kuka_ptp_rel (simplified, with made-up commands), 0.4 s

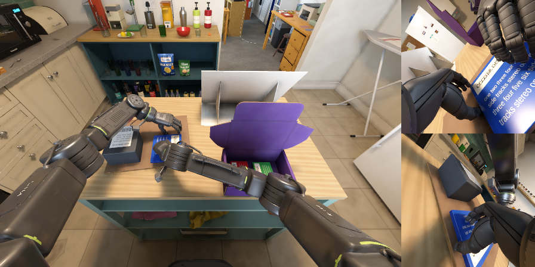R joints 46 6 -72 94 13 -63 34, 495 150 889, 26 6 -96, 68 69 23, 49, tips 14 8 104, 17 69 106, 3 70 105, -11 70 102, -23 72 92. L joints 66 22 -67 37 118 -72 -97, 632 130 888, 12 -23 -97, 8 97 -23, 48, tips 12 -10 104, 18 -70 106, 4 -69 105, -11 -70 102, -22 -69 93. Torso joints 746. Base. Head 0 47. Camera 133 1 1416, 68 0 -73, 0 -100 0

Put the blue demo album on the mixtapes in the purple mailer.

R: PTP_REL {A1 0.49, A2 -0.16, A3 0.29, A4 -0.81, A5 0.69, A6 0.42, A7 -0.48}
R: GRIP(47.6)
R: SET_thumb({thumb_x -0.5, thumb_y 1.1, thumb_z -0.2})
L: PTP_REL {A1 -0.67, A2 1.47, A3 0.02, A4 3.25, A5 -0.31, A6 0.89, A7 1.51}
L: GRIP(48.1)
